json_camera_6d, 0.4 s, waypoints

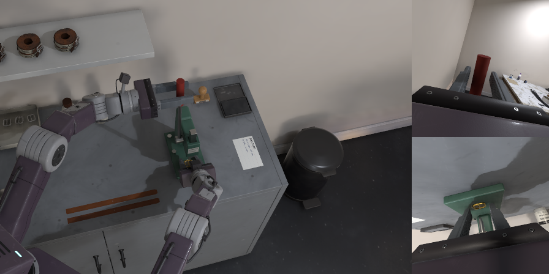R -58 83 1646, -26 -32 91, -96 18 -21, 42. L -55 -130 1382, 96 -18 21, 27 78 -57, 45. Camera 1484, 9 -51 -85
{"right": {"position": [-0.058, 0.083, 1.646], "rotation": [0.099, 0.928, 0.359, -0.961, 0.182, -0.207], "gripper": 0.042}, "left": {"position": [-0.055, -0.130, 1.382], "rotation": [0.059, -0.606, -0.793, 0.265, 0.775, -0.573], "gripper": 0.045}}

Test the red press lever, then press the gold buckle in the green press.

{"right": {"position": [-0.057, 0.087, 1.638], "rotation": [0.099, 0.928, 0.360, -0.961, 0.182, -0.207], "gripper": 0.042}, "left": {"position": [-0.055, -0.130, 1.382], "rotation": [0.058, -0.606, -0.793, 0.265, 0.776, -0.573], "gripper": 0.045}}
